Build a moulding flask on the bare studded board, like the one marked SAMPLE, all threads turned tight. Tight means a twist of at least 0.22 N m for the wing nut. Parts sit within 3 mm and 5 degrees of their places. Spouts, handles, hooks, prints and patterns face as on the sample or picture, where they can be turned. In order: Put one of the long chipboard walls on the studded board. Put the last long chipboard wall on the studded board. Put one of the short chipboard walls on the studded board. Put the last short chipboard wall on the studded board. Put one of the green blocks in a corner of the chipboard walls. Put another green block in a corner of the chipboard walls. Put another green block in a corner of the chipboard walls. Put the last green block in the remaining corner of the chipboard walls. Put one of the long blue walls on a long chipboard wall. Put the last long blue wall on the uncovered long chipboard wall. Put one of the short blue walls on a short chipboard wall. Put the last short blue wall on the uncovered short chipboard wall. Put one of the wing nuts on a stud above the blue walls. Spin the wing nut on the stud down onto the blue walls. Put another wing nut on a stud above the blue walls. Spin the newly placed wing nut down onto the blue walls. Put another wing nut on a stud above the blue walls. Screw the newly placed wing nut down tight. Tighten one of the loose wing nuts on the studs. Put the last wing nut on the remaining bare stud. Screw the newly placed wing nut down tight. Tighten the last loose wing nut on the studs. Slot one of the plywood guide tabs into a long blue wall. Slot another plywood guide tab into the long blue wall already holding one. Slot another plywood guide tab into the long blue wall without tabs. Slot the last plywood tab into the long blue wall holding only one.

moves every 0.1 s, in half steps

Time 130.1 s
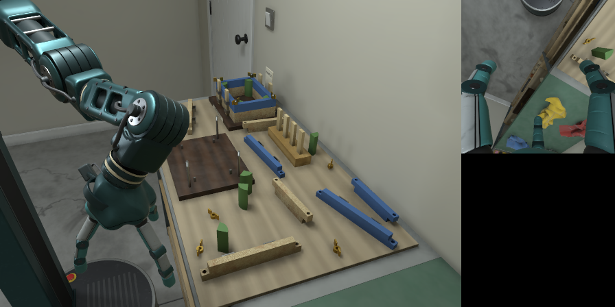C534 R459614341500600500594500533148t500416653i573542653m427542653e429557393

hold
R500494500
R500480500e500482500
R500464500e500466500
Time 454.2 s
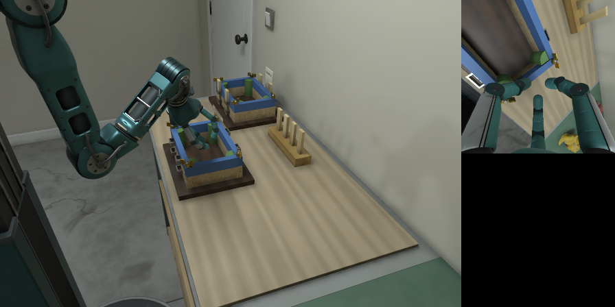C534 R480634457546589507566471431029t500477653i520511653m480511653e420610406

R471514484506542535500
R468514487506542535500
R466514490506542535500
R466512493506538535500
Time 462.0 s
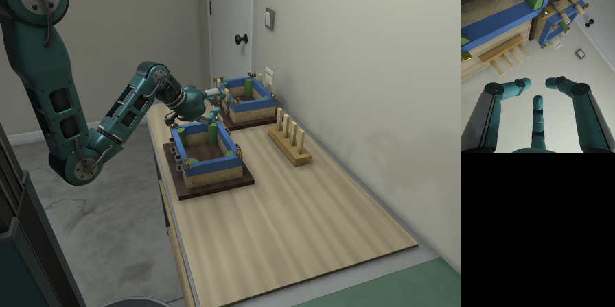C534 R487613478557533575491412546029t500477652i520512652m480512652e414610400

R469518510468458481500
R468520506468456481500
R469522501468456481500
R470526497468458481500
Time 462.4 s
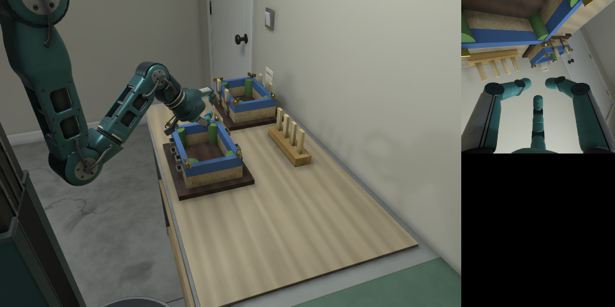C534 R480618479536546581462428558029t500477652i520512652m480512652e413610400

R470528494467458483500
R470526488465458484500
R473526486467458486500
R474528481467460486500
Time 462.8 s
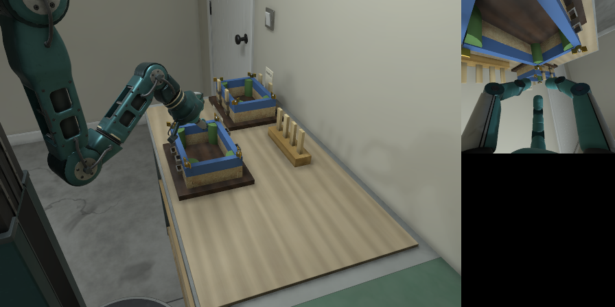C534 R473623477520561577439447558029t500477652i520512652m480512652e413610400

R475528477465460484500
R479528473465458484500
R482526470464458486500
R484526467464458486500
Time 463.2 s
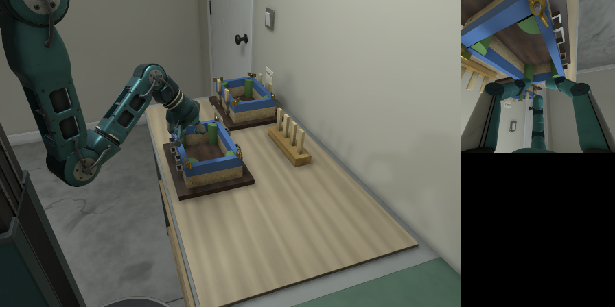C534 R467631471504580560415471544029t500477652i520512652m480512652e413610399

R486524465466458487500
R490522461464460489500
R493520458463460487500
R494518456463460487500
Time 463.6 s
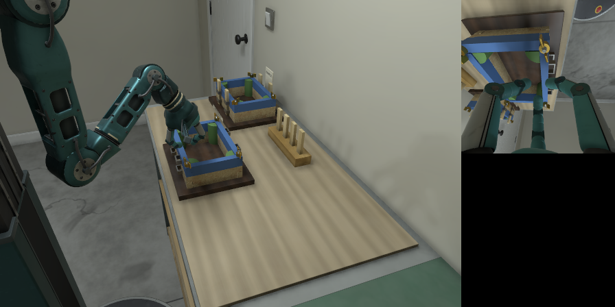C534 R465636462497593535403489521029t500477652i520512652m480512652e413610399

R498514455464460489500
R501512457466462490500
R504510460467466491500
R503508467474474493500
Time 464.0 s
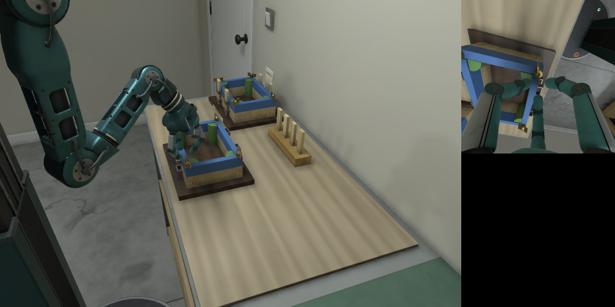C534 R465639453498599512400498497029t500477652i520512652m480512652e412610398

R503506476483482495500
R502504489489490498500
R501502496
R500500500
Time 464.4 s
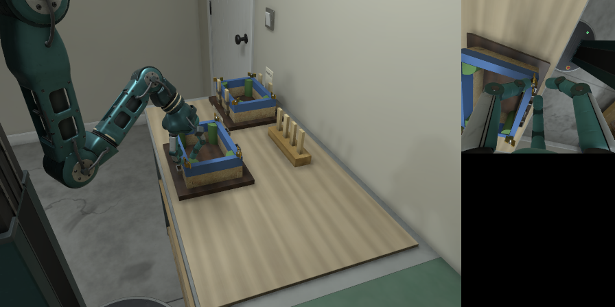C534 R465640448500600499401500485029t500477652i520512652m480512652e412610397

hold
hold
R500506500
R500514500503500500500
R500520500
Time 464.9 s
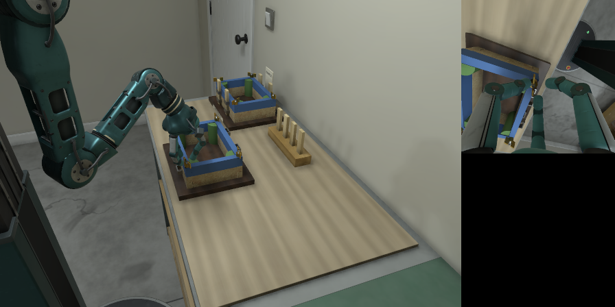C534 R465642448500600500401500485029t500477652i520512652m480512652e411610397

R500524500
R500522500
R500518500500502500500
R499510501500512500500
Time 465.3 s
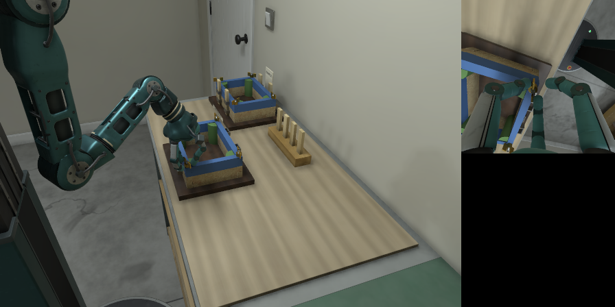C534 R465646448500600501401500486029t500477652i520512652m480512652e410610395

R497502503500526500500
R497500503500534500500
R497500503500536500500
R499500501500536500500
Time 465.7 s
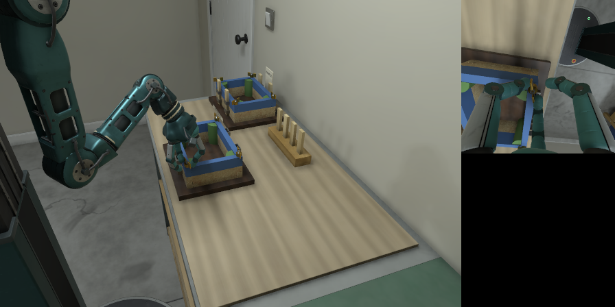C534 R465647448500600501400500505030t500476652i520512652m480512652e412610397

R499500501500534500500
R500500503500532500500
R501500501500528500500t500504499m499501501
R503500500500518500500t500505499m498501501
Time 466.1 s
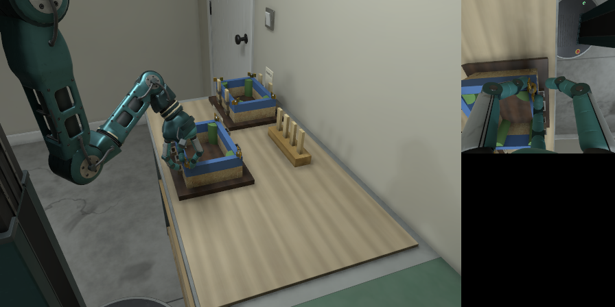C534 R464647449501600501405500530031t500473653i520512652m481511652e414610400

R504500498t500506499
Rt500507498m497502501
hold
Rt500506498i502501501m495503501
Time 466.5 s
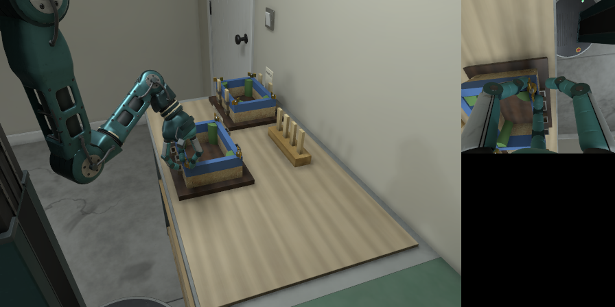C534 R464647449501600501405500532031t500473654i520512652m481511652e415610401

R504500498499496501500t500502498i505503501m491505501
R506500497499488501500i504503500m490506500
R506500497500482500500t500501498m490506501
R506500500501476499500m490506501
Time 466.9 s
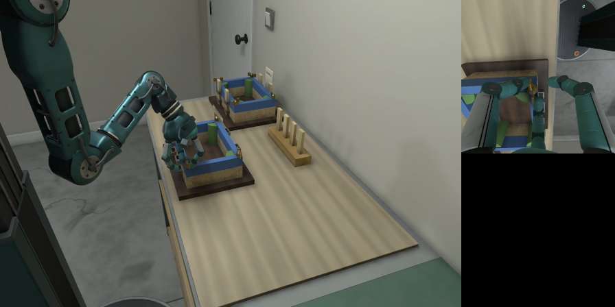C534 R464647448500600500403500524038t500474652i524514652m476514652e414610400

R504494501500478500500t500500499
R501486499500484500500t500496500i502501500
R500476500500490500500t500492501i505503500
R501466501m501500500
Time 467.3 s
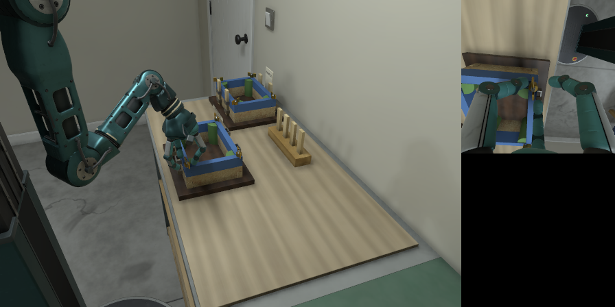C534 R465644448500600500401500511047t500470651i526515652m469518653e413610399

R520468511500490500500t500495501
R543478521500480500500
R566488534500474500500
R582494543500472500500
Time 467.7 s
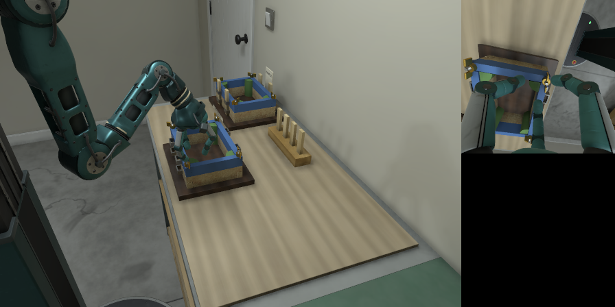C534 R473639453500600500400500498052t500466652i530517652m470517653e419610406

R584500545500472500500
R575504539500472500500
R555506529501476499500
R533508517501484499500
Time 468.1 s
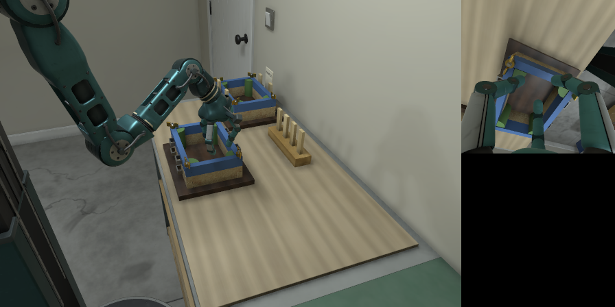C534 R490639461500600500403499478052t500466652i530517652m470517653e429608415

R513508507501492499500
hold
hold
hold
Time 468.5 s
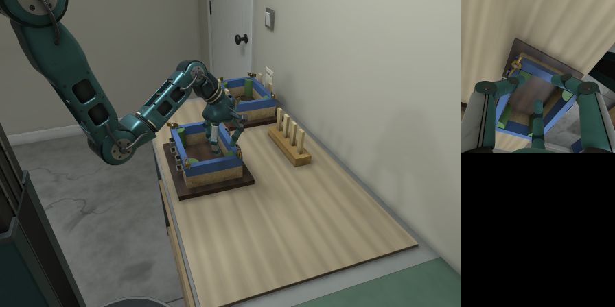C534 R491640462500600500403500474052t500466652i530517652m470517653e430608415

R500508500
R500516500
R500522500
R499524499
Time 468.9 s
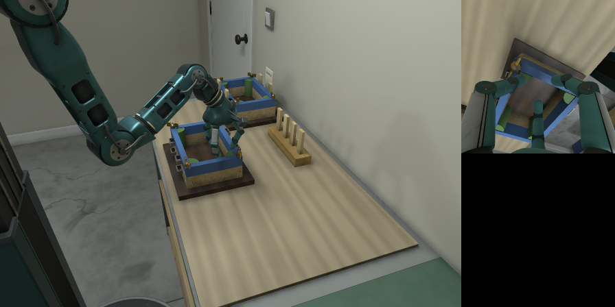C534 R491643462500600500403500474052t500466652i530517652m470517653e429608415

R499522499
R500516503
R506506511
R512500519
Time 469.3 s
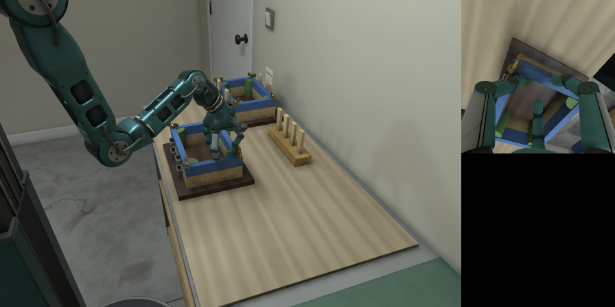C534 R492647463500600500403500474052t500466652i530517652m470517653e429608415

R521498519
R525500515
R526500507
R523500502t500496501
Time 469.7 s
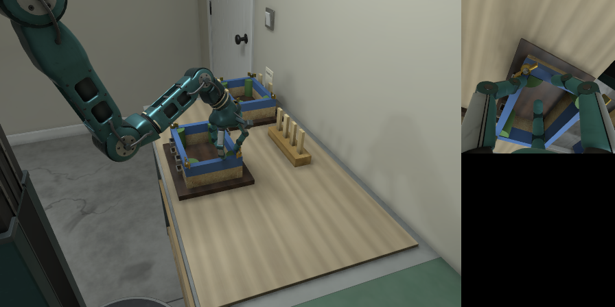C534 R496647466500600500403500474050t500469652i530517652m470517653e432607418

R516500501t500495501
Rt500494502
Rt500493502
hold
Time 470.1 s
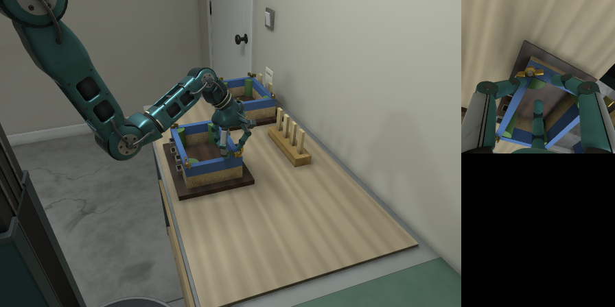C534 R497647466500600500403500474051t500468652i530517652m470517653e433607418

Rt500493501
hold
Rt500494501
hold
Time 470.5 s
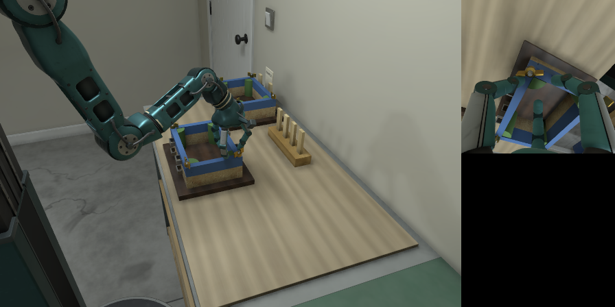C534 R497647466500600500403500474052t500465653i530517652m470517653e433607418

hold
R510500495
R515500492
R518500489
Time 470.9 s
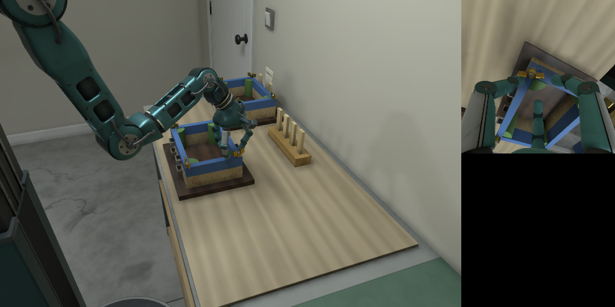C534 R498646466500600500403500474052t500465653i530517652m470517653e434607418

R515500487
R512500487
R509500487
R508500488t500497500
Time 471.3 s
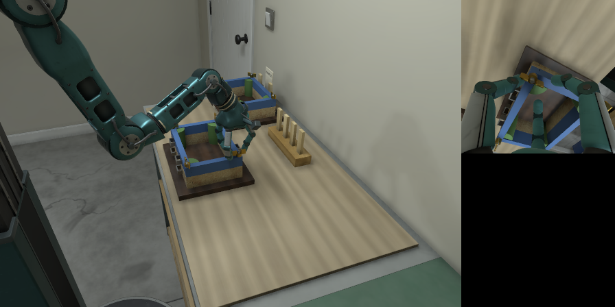C534 R500647464500600501404500474053t500465653i530517652m470517653e435606418

R508498488t500501500i498499500m503498500
R507490490t500506499i493496498m507496498
R505478491t500513496i485491494m516491494
R505472494t500523491i475485488m525485487
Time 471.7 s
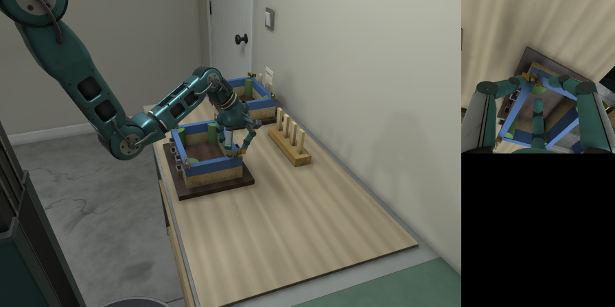C534 R501645464500600501404500473039t500469652i523513650m477513651e435606418

R505472494500504500500t500524490i475486487m525485486
R504480501500506500500t500520491i479488488m521488488
R506490511500506500500t500509498i490494496m510494497
R508498512499506501500t500486509i515508510m485509510
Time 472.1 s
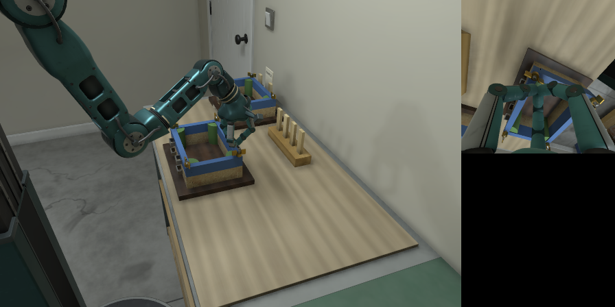C534 R502640464500600501403500477000t500491645i506503644m495503643e437605420

R506500511
R503500506500502500500
hold
hold
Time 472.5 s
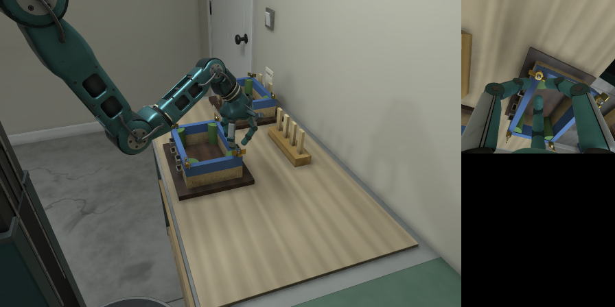C534 R503640466499600500402499479029t500477652i520511652m480511652e438605421

hold
R499508499499490499500
R499516499499480499500
R498522496499486499500
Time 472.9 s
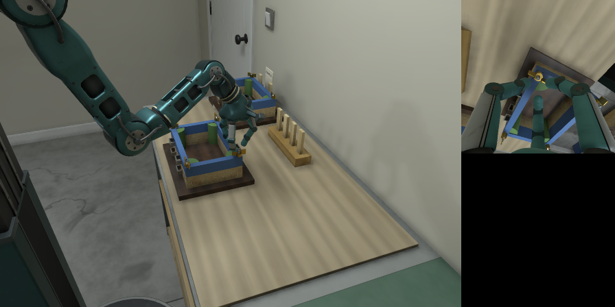C534 R503641465500600500404500474030t500477652i520512653m480512652e438605420

R500524497
R499520499
R500514500
R501508501501512499500
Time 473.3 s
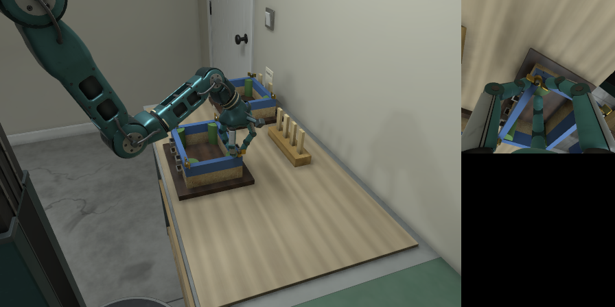C534 R503646465501600499405500470030t500477652i520512653m480512652e436606419

R503504503500526500500
R503500503500532500500
R503500503500532500500
R503500500500532500500
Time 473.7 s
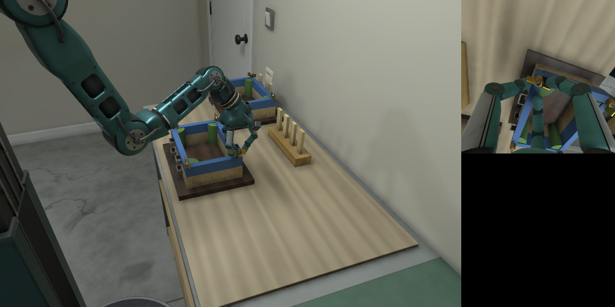C534 R503647466501600500400501491031t500477652i522513653m480512652e437605421

R503500500500532500500i498499499
R503500500500532500500
R501500499500532500500t500499500i497498499
R501500499500532500500
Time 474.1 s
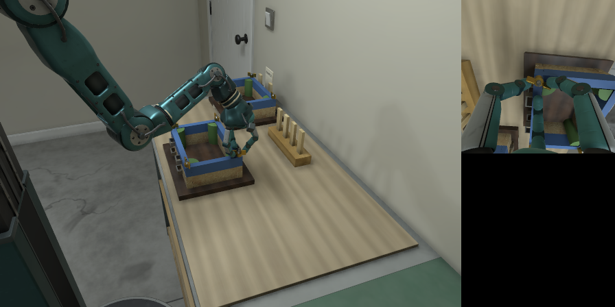C534 R504647466501600500401501512031t500478652i522513653m480512652e439604424

R501500499500534500500i496498499
R501500499500534500500t500498501
R501500499500532500500i496497499
R503498497500532500500
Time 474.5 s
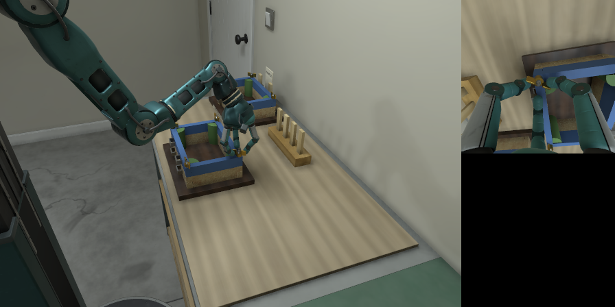C534 R505647466501600500408501538031t500477652i522513653m480512652e441602428

R503500497499532501500i495497498
R501500499499534501500i494497498
R501500499500534500500
R501500496500534500500i493496497
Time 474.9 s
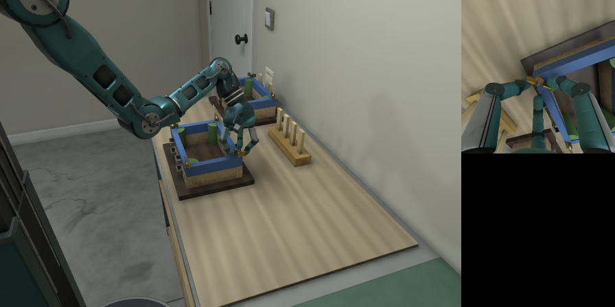C534 R505647466500600499419501559031t500477652i523513653m480512652e445600431

R501500496500534500500
R500500497500530500500i492495497
R500498497500526500500t500498500i491495497
R497498497501516501500t500498500
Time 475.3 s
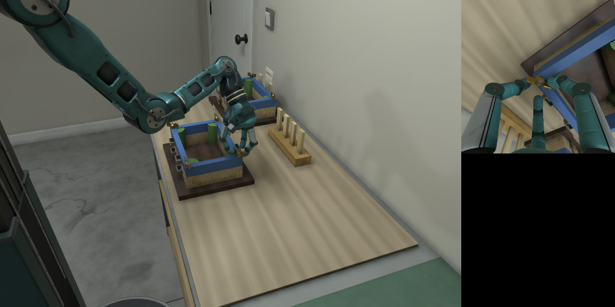C534 R506647466500600499432501573032t500477653i523513653m480512652e447597433

Ri490494496
R496500499500504500500i489494496
Ri488493496
R496498499
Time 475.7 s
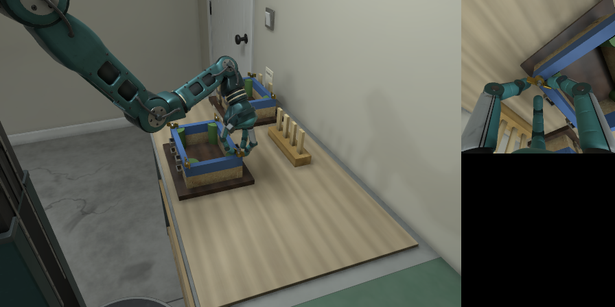C534 R506647466500600499435501576032t500477652i523513653m480512652e448597434

R497498497500504500500i488493495
R497498497500514500500i487493495
R499498499500526500500
R500500497500530500500i487492494
